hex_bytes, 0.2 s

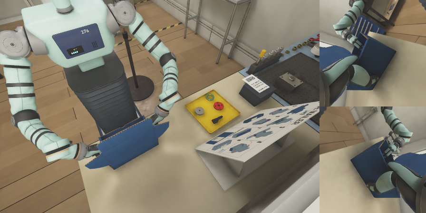R -249 665 213, 24 95 -21, 85 -10 52, 5, tips 12 35 103, 17 53 105, 3 54 104. L -56 663 320, 7 95 -31, 87 9 48, 4, tips 13 -36 102, 19 -52 105, 4 -53 104. Base. Camera 1463, -3 81 58, 100 4 0

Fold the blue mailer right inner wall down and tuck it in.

7F08047E87FC80A804FE88008008008008008008008008007F48007F2800800800FE7800800800800800800800800800800800800
